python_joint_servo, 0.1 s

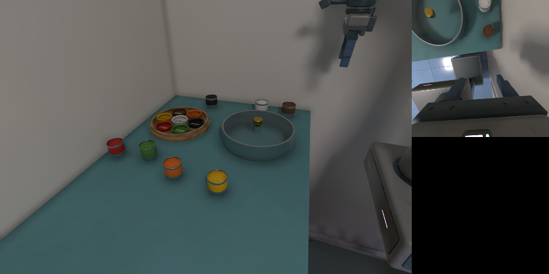R joints 14 -10 -27 123 -5 65 -36, 289 -222 1098, 1 -1 -100, -4 -100 1, 75. Torso joints 501. Base. Camera 401 566 1294, 34 -76 -55, -92 -38 -5
arm.servo_j([0.244, -0.169, -0.469, 2.146, -0.082, 1.132, -0.635])
arm.gripper.move(0.075)
torso.move(0.501)
base.move(0.000, 0.000, 0.000)

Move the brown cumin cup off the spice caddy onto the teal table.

arm.servo_j([0.256, -0.127, -0.463, 2.184, -0.052, 0.987, -0.513])
arm.gripper.move(0.072)
